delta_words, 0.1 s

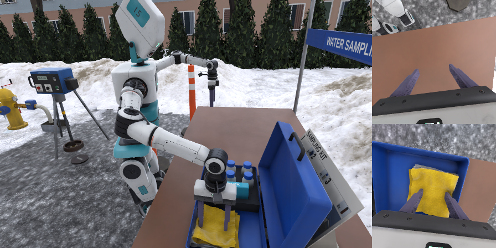R 63 628 539, -3 100 1, -98 -3 21, 72. L 161 509 1461, 0 100 0, 21 -1 98, 100. Base. Camera 667, -2 42 91, 100 5 0

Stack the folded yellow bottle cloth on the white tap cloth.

R right 1 up 25 L right 0
